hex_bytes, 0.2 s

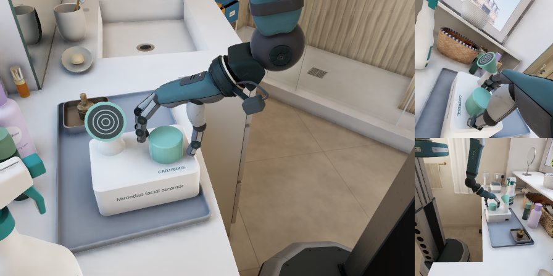R -53 390 433, -24 96 -13, -96 -21 20, 69, tips 14 5 125, 24 89 125, 6 89 125. Base. Camera 1344, 3 66 75, 100 -4 0

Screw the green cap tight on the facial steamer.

82782C73580080080046D800800800800800800800800800800800800
